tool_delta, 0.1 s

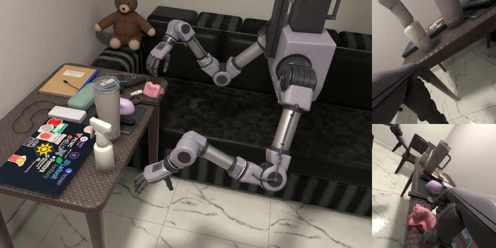R -79 845 1513, -8 99 -8, -66 -11 -75, 55, tips 15 12 124, 24 82 125, 5 82 125, -14 82 122, -36 83 109. L -59 970 886, 0 100 0, 100 0 -5, 96, tips 15 12 123, 26 -105 124, 5 -106 125, -16 -106 122, -40 -102 103. Base. Camera 1665, 3 61 79, 100 -6 0

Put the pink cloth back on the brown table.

R493467490500499517506t500498500i500502500m500502500r500502500l499502500 L500500500500500500500 B500500500
